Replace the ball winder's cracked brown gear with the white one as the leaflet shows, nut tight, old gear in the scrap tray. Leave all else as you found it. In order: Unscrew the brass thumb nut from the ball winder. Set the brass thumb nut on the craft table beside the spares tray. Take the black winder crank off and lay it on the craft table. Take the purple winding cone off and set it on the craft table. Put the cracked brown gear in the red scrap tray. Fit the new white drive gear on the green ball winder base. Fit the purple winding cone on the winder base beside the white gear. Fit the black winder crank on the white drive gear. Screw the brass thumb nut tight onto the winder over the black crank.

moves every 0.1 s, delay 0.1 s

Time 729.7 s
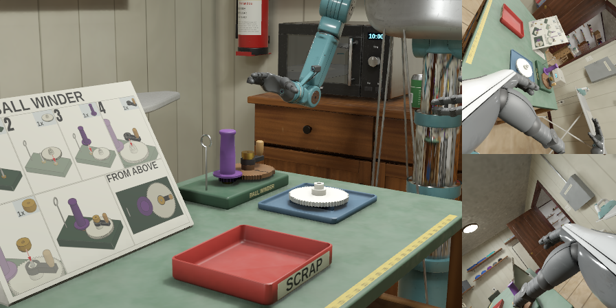C512 R531550715494495400405471507096t515488623i521606624m504606625e581498772 L623544633432502573566459563096t515512623i521394624m504394625e710502665

hold
B500500497
B501500490
B502500481
B502501471
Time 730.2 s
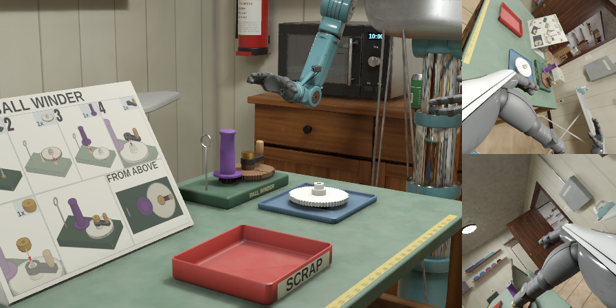C512 R531550718491495401405471510096t515488623i521606624m504606625e582498774 L621544633434502575568459561096t515512623i521394624m504394625e709502663

B503501462
B503501453
B504501446
B505501439
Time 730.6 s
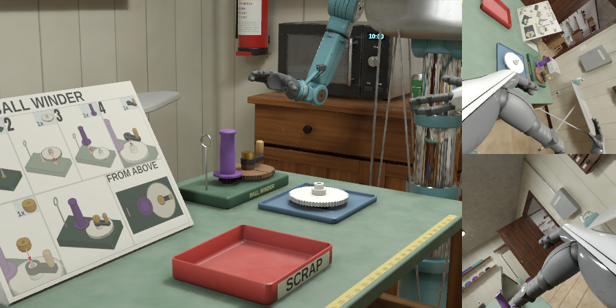C512 R533550732478495403407471523096t515488623i521606624m504606625e591498780 L610544636445502583576459551096t515512623i521394624m504394625e701502653

B505501433
B505501428
B506501424
B506501421
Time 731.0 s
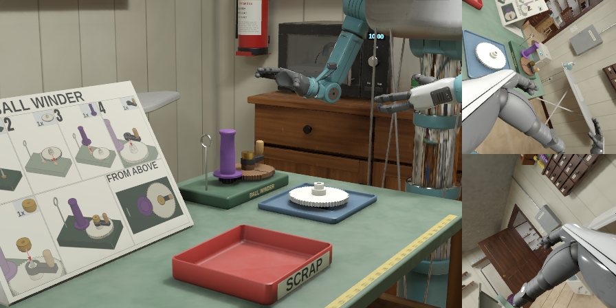C512 R538550753457495410414471542096t515488623i521606624m504606625e605498787 L593544642464502593585459534096t515512623i521394624m504394625e685502639

B506501420
B506502421
B506502422
B506501423
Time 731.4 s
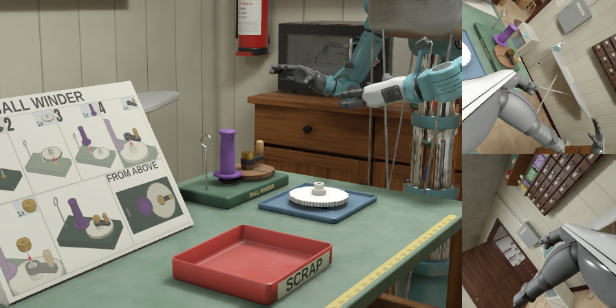C512 R550550775437495423427471562096t515488623i521606624m504606625e623498791 L576544654488502599590459512096t515512623i521394624m504394625e665502628

B506501427
B506501432
B505501437
B504501443
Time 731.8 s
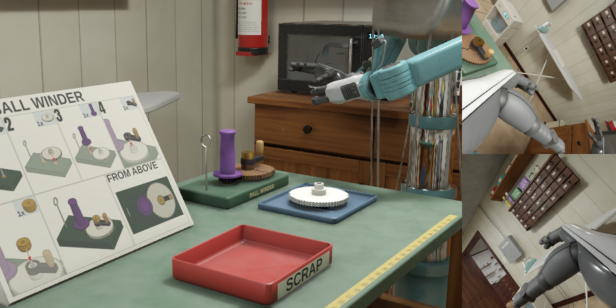C512 R564550791422495438442471576096t515488623i521606624m504606625e639498791 L563544667509502600591459493096t515512623i521394624m504394625e645502623

B503501451
B503501460
B503500469
B502500477
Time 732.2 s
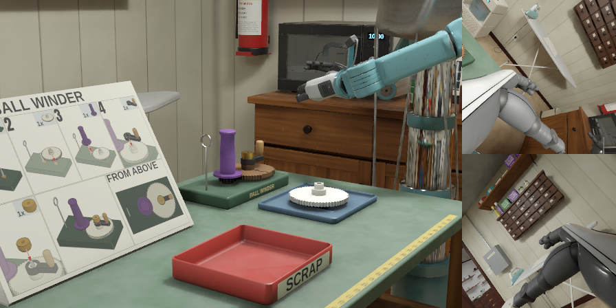C512 R574550799415495448452471583096t515488623i521606624m504606625e649498790 L558544676522502598589459481096t515512623i521394624m504394625e633502622

B501500487
hold
hold
hold
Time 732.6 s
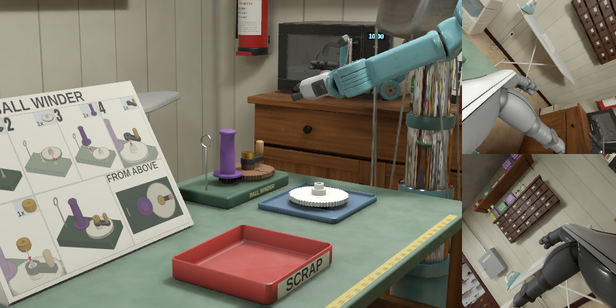C512 R576550800413495450454471584096t515488623i521606624m504606625e650498790 L557544678524503597589459479096t515512623i521394624m504394625e631502622

hold
hold
L493490494495507503500t500496501i500504501m500504500
L485479488490515506500t500490501i500510501m500510500
L476467481485523511500t500489501i500513501m500512500
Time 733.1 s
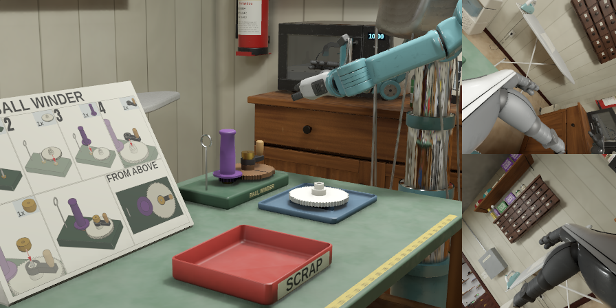C512 R576550800413495450454471584096t515488623i521606624m504606625e650498790 L555542676530508595589461475096t515510624i521397625m504396625e626501618

L471460477481529514500t500487500i500512500m500512500
L468455474479532518500t500488500i500511500m500512500
L468454473480532520500t500488500i500511500m500512500
L469453474482532522500t500487500i500511500m500512500
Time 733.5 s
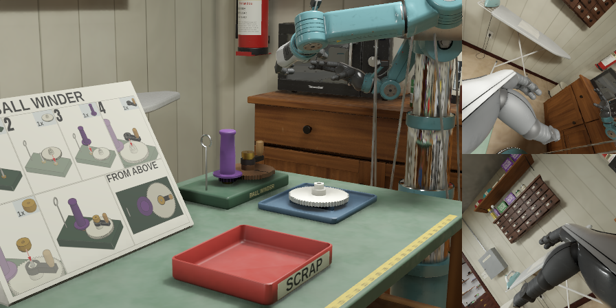C512 R575550800413495450454471584096t515488623i521606624m504606625e650498790 L544526666559540570581470449066t515494624i521414626m504412625e602489609

L470453474483531523500t500489500i500511500m500512500
L472453475485530525500t500497500i500503500m500502500
L473453475487529526500t501479496i500514497m500507498
L474454474490528528500t500498500i500503500m500504500
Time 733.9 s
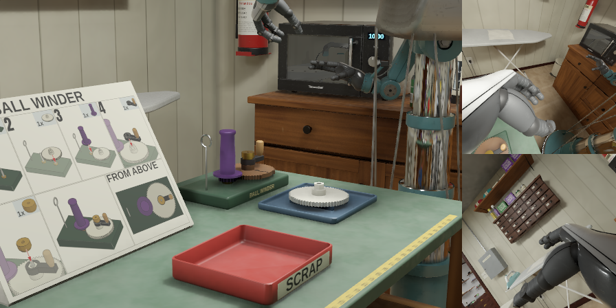C512 R575550800413495450454471584096t515488623i521606624m504606625e650498789 L532508654561574529561481423044t515483624i521424626m504423625e584474608

L474455473492528528500t500499500i500502500m500501500
L475456473494527528500t499506501i500496501m500501501
L476457474496525528500
L479463476499522526500m500501500
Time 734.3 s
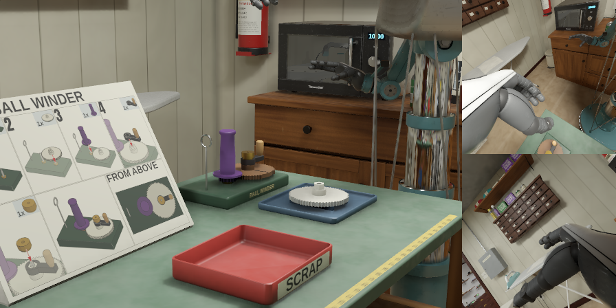C512 R576550800413495450454471584096t515488623i521606624m504606625e650498790 L520490642531595502532492406036t515479624i521428625m504426625e576461606

L483469479501518522500
L487477484501513516500
L491484488501509511500
L495491494501505506500
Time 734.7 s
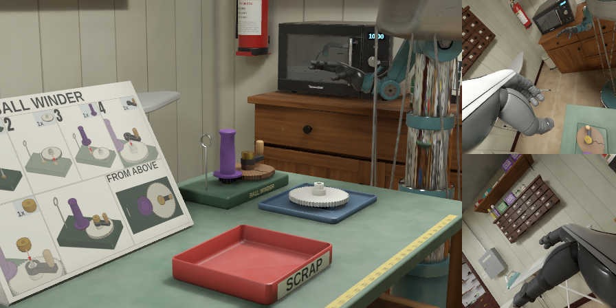C512 R576550800413495450454471584096t515488623i521606624m504606625e650498790 L512479634503600500510499401037t515479624i521427625m504427625e574455604

L498497498500502502500
hold
hold
hold
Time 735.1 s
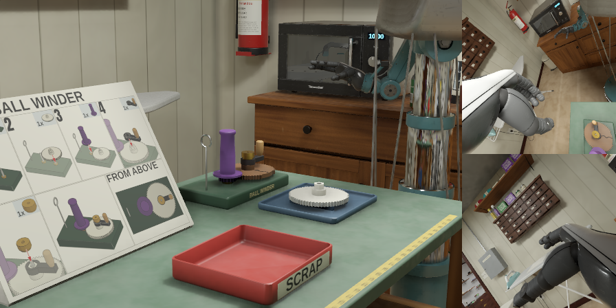C512 R576550800413495450454471584096t515488623i521606624m504606625e650498790 L511477633500600500507500400037t515479624i521427625m504427625e574454604

R500501500
R500504500e500504500 L500504500e500504500
R500508500e501508500 L500508500e500509500
R500512500e501512501 L500513500e500515501
R500516500e501516501 L500516500e499519501
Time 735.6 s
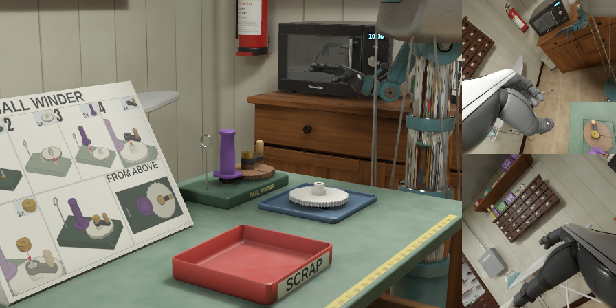C512 R576553800413495450454471584096t515488623i521606624m504606625e650501790 L511480633500600500507500400037t515479624i521427625m504427625e574458604

R500520500e500520500 L500520500e499522501
R500524500e496523499 L500524500e500525501
R500527500e491525498 L500527500e500526501
R500526500e492524499 L500526500e500526501
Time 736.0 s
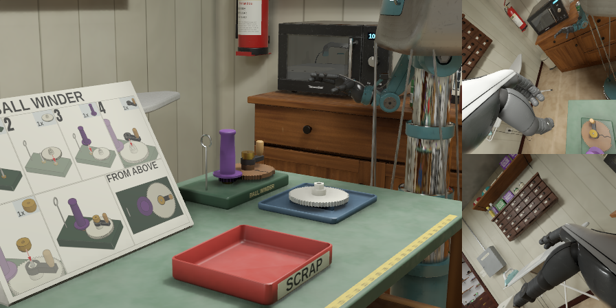C512 R576563800413495450454471584096t515488623i521606624m504606625e648511789 L511490633500600500507500400037t515479624i521427625m504427625e574468605

R499523500e497522500 L499523500e500524500
R500521500e501521500 L500521500e499522500
R500521500e501521500 L500521500e499523500
R500522500e500521500 L500522500e499524500
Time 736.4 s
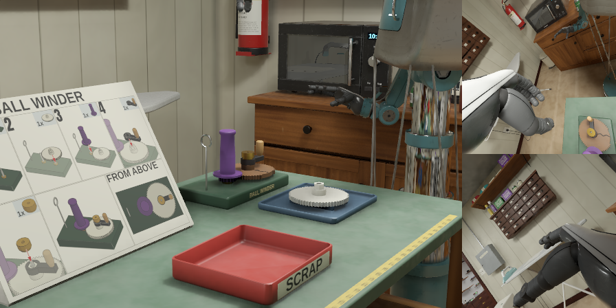C512 R576572800413495450454471584096t515488623i521606624m504606625e647520789 L511500633500600500507500400037t515479624i521427625m504427625e574478605

R500523500e499522500 L500523500e499524500
R500523500e498522500 L500523500e499524499
R500522500e500521500 L500522500e499523499
R500522500e499521500 L500522500e499524499
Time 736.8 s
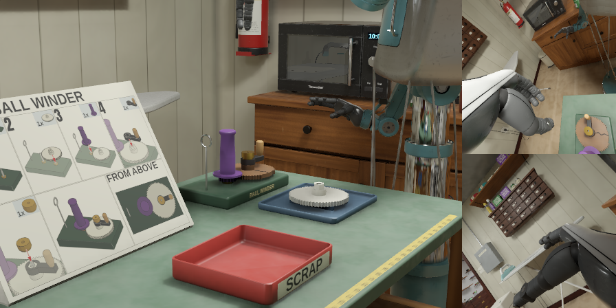C512 R576582800413495450454471584096t515488623i521606624m504606625e647529789 L511509633500600500507500400037t515479624i521427625m504427625e573488604

R500522500e500521500 L500521500e499524500
R500522500e499522500 L500523500e499524500
R500522501e500521500 L500522500e499524499
R500523500e499522500 L500523500e499524499
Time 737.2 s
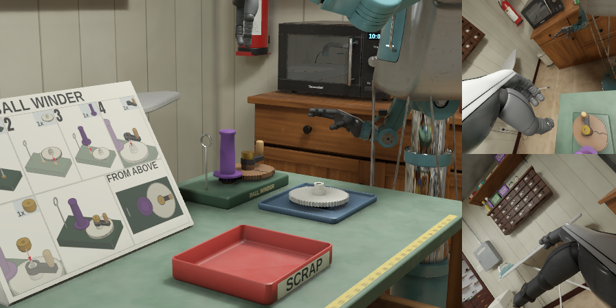C512 R576591800413495450454471584096t515488623i521606624m504606625e646538789 L511519633500600500507500400037t515479624i521427625m504427625e573498604

R500523500e499522500 L500523500e499525499
R500523500e498522500 L500524500e499525499
R500523500e498522500 L500523500e499525499
R500523500e499522500 L500522500e498525499
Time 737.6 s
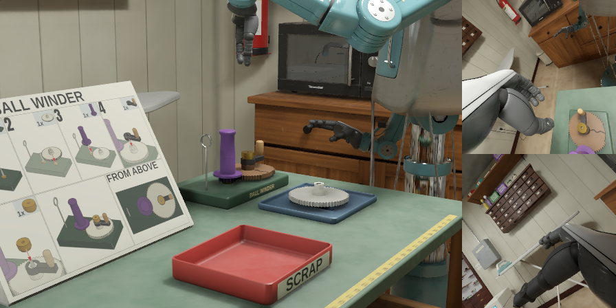C512 R576601800413495450454471584096t515488623i521606624m504606625e645548789 L511528633500600500507500400037t515479624i521427625m504427625e572509603

R500522500e501521501 L500522500e498525499
R500522500e500521500 L500523500e498525499
R500523500e498521500 L500523500e498525499
R500522500e498521500 L500522500e498525498
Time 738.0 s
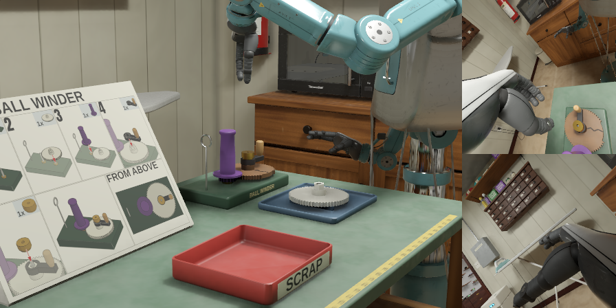C512 R576610800413495450454471584096t515488623i521606624m504606625e645557789 L511538633500600500507500400037t515479624i521427625m504427625e572519603

R500522500e499521500 L500522500e498525498
R500522500e499521500 L500522500e498525498
R500522500e498521500 L500522500e498525498
R500520500e500520500 L500520500e498524498
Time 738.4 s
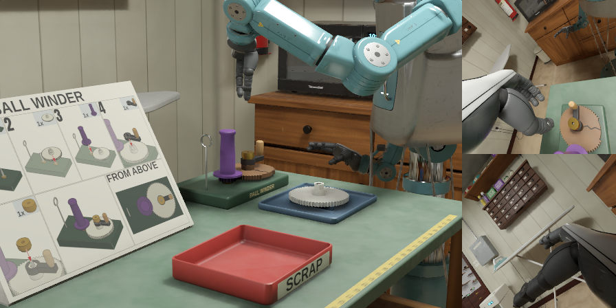C512 R576619800413495450454471584096t515488623i521606624m504606625e644566789 L511547633500600500507500400037t515479624i521427625m504427625e571530602

R500517500e504517501 L500516500e497522497
R500513500e505513502 L500512500e497517498
R500508500e502508501 L501507500e499511499
hold
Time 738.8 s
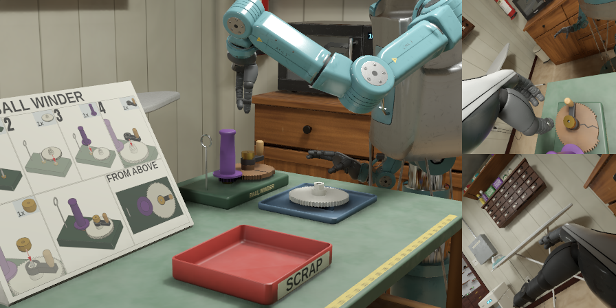C512 R576625800413495450454471584096t515488623i521606624m504606625e645572790 L511552633500600500507500400037t515479624i521427625m504427625e570537601

hold
hold
hold
hold
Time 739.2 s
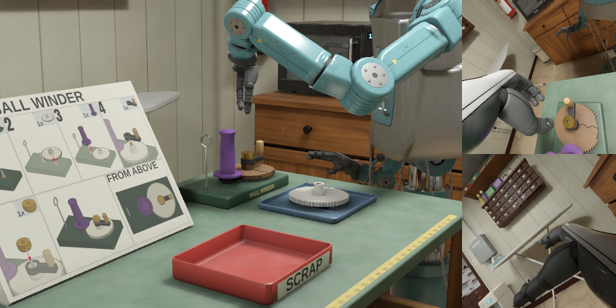C512 R576625800413495450454471584096t515488623i521606624m504606625e645572790 L511552633500600500507500400037t515479624i521427625m504427625e570537601

hold
L500513499e506501493
L501527498e512501487
L502539496500501500500e515505488
L503542497e514511494
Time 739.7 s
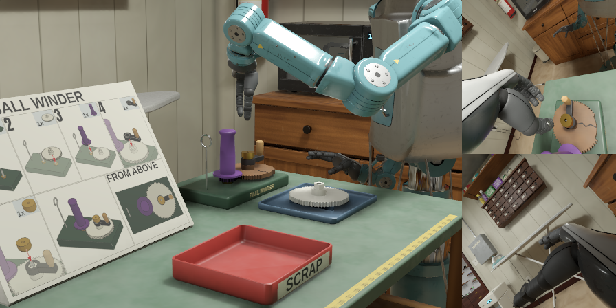C512 R576625800413495450454471584096t515488623i521606624m504606625e645572790 L511559633500600500507500400037t515479624i521427625m504427625e574538597

L502540498
L501533498
L501525499500501500500
L501518500
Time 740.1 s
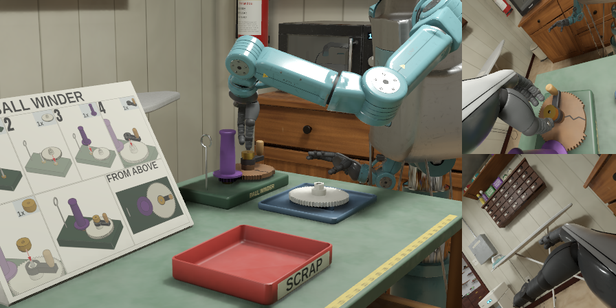C512 R576625800413495450454471584096t515488623i521606624m504606625e645572790 L512575632500600500506500400037t515479624i521427625m504427625e577543597

L500510500
hold
hold
hold
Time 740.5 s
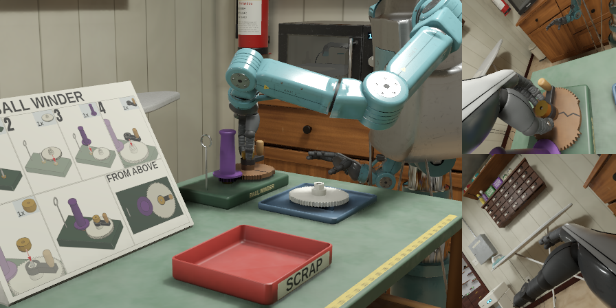C512 R576625800413495450454471584096t515488623i521606624m504606625e645572790 L512578632500600500505500400037t515479624i521427625m504427625e577544598

Lt500495500i500505500m500505500
Lt500489500i500511500m500511500
Lt500489500i500512500m500512500
Lt501495499i500503499m500500499
Lt502487496i499508497m500500498
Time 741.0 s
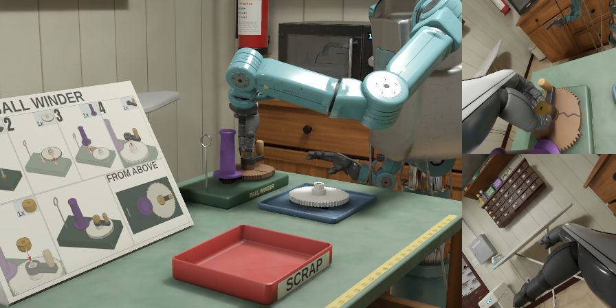C512 R576625800413495450454471584096t515488623i521606624m504606625e645572790 L512578632500600500505500400023t515472625i521434626m504435626e577544598

Lt503476491i499515494m500504497
L500500500500497500500t503475490i499518493m500507497
L500499501501491500500t503473489i499521492m500510497
L500499501501484501500t504473490i499521493
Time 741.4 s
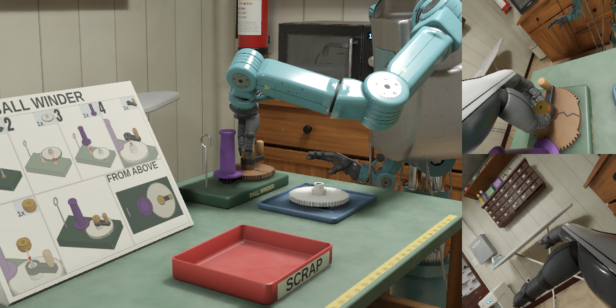C512 R576625800413495450454471584096t515488623i521606624m504606625e645572790 L512578632500600500511500401020t513470623i521434625m504435624e579544597

L500498500500478501500
L499499500500472500500t507472489
L499499500500466500500
L499499499500459500500t511472489i498518493
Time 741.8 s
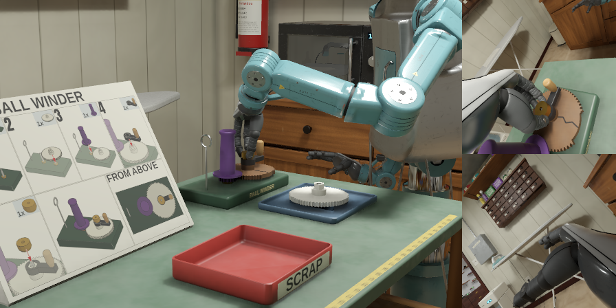C512 R576625800413495450454471584096t515488623i521606624m504606625e645572790 L512578632500600500547500412020t509470623i522436625m503435625e587547593

L499499499500451500500
L499499499500445500500
L500500501500442500500e512517509
L500499501501453501500
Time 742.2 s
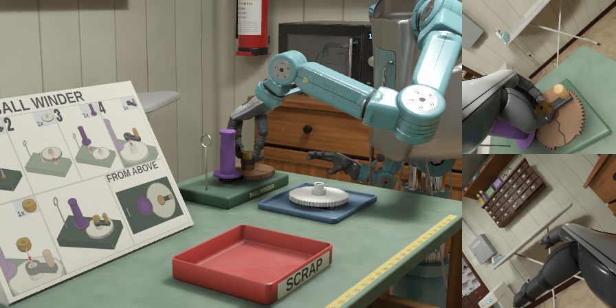C512 R576625800413495450454471584096t515488623i521606624m504606625e645572790 L512578632501600500594499467019t516470624i521434625m503437624e595552592

L499499501501475501500
hold
L499499501500499500500i499521493m501506498
hold
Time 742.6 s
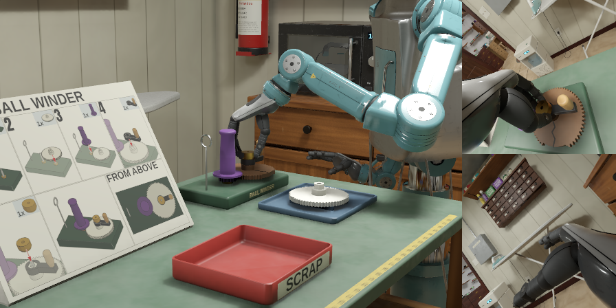C512 R576625800413495450454471584096t515488623i521606624m504606625e645572790 L512578632500600500599500489019t516470624i521434625m503437624e596555594

hold
L500500500500500500500
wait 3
Lt502476491i498518494m501505498
Lt501490497i499508498m500502499
Lt500501500i501500500m500499500
Lt500501500i501499500
Lt500501500i500498500m500498500
Lt500501500i500498500m500498500
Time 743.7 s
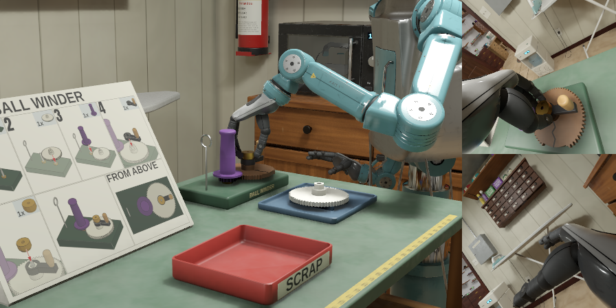C512 R576625800413495450454471584096t515488623i521606624m504606625e645572790 L512578632499600500599501489025t516473624i522432626m504435625e596555594

Lt500503500i500496500m500496500
Li500497500
Li500499500
Li499501500m500498500
L500500500500502500500t499501500
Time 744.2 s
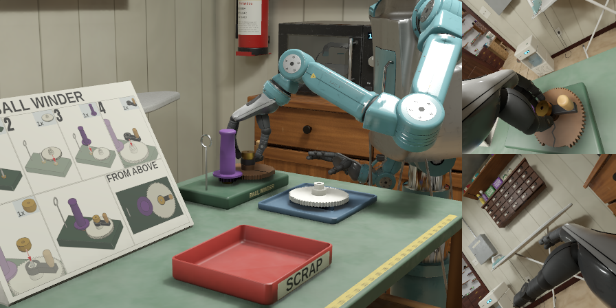C512 R576625800413495450454471584096t515488623i521606624m504606625e645572790 L512578632499600500599501489030t516476624i522429626m504431625e596555594

L500500501500518500500
L500500502500536500500
L497499508500532500500
L493499517500516500500
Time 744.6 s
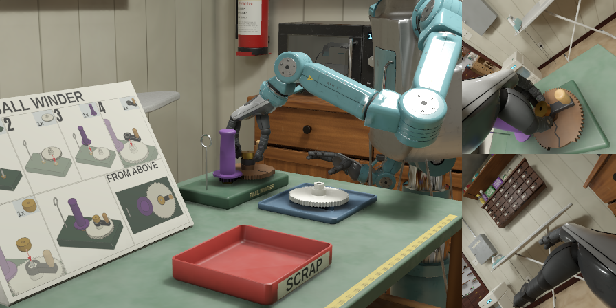C512 R576625800413495450454471584096t515488623i521606624m504606625e645572790 L512578633500600500589500455031t515476624i521430626m504430625e595551591

L487500520
L481499516
R499500500 L478499505t500493500
L478500494t498492500
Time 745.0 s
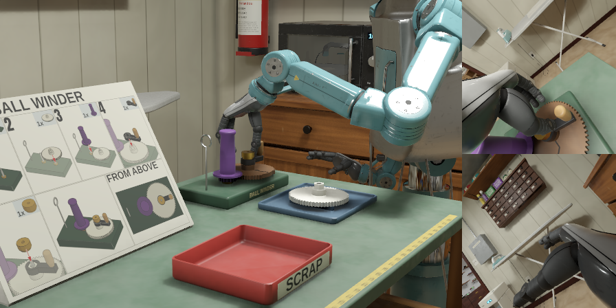C512 R576625800413495450454471584096t515488623i521606624m504606625e645572790 L506578640501600500587500452035t519480625i521430626m504430625e587552597

L485500484t495493500
L495501478t493497500
L508501479t494500500
L517501483t495504500
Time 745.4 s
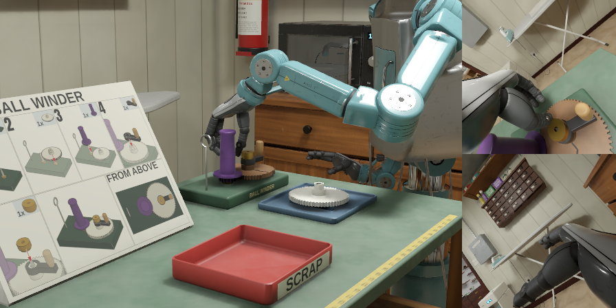C512 R575625800413495450454471584096t515488623i521606624m504606625e645572790 L503577633500600500588500452023t514468624i521430626m504430625e587550595

L522501493t497507500
L522502504t501510501
L515501514t503510501
L505501521t507506501
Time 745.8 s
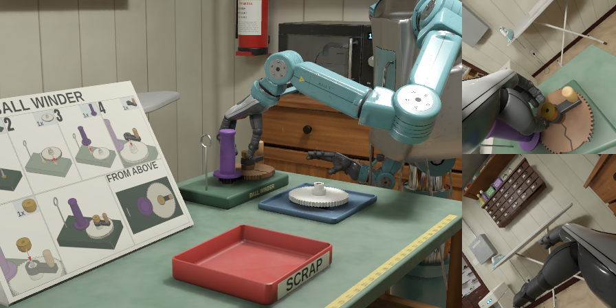C512 R576625800413495450454471584096t515488623i521606624m504606625e645572790 L510578633500600500588500452033t508478624i521430626m504430625e593550592

L493500521t508502501
L484500516t508496500
L479500505t505492500
L478500495t501489499
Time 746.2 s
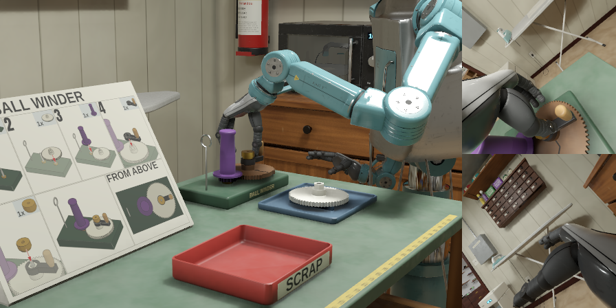C512 R576625800413495450454471584096t515488623i521606624m504606625e645572790 L506578640501600500587500452039t521484625i521430626m504430625e587551596

L485499485t497489499
L495500478t493493499
L507501478t492498500
L517502482t492503501
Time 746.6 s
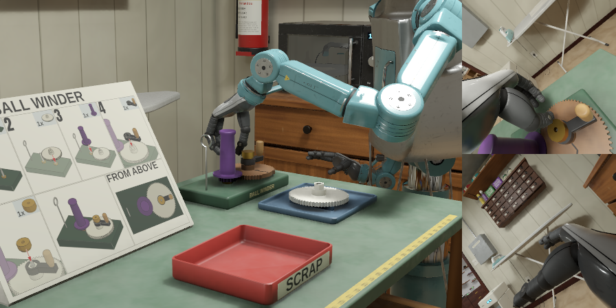C512 R575625800413495450454471584096t515488623i521606624m504606625e645572790 L503577633500600500588500452022t518467623i521430626m504430625e587550595

L522502493t494508502
L523502504t498512502
L516502514t502513502
L506501521t507509501
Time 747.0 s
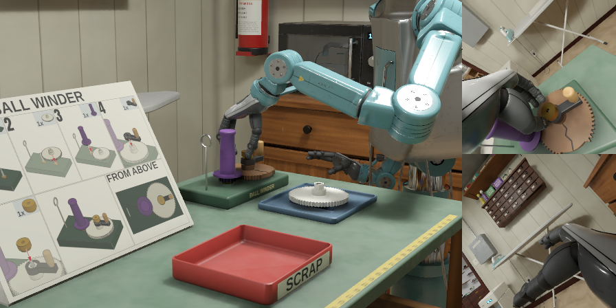C512 R576625800413495450454471584096t515488623i521606624m504606625e645572790 L510578633500600500588500452033t507478624i521430626m504430625e593550592

L493500521t509503501
L484500516t509497500
L479500506t506492500
L478500495t501489499
